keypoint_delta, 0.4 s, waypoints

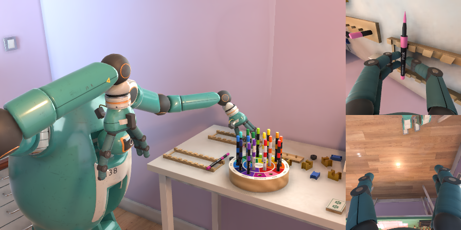R -143 430 893, 0 100 0, 60 1 80, 126, tips 0 -75 146, 12 74 147, -12 74 147. L 325 738 1706, 51 84 -17, -68 52 52, 8, tips 0 13 145, 12 -13 146, -12 -12 146. Base. Camera 764, -2 33 94, 100 5 0

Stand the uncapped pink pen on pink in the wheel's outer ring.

R500500500499499500499500500 L502456489514490491502497501t500494498i500503499m500505498 B500500500
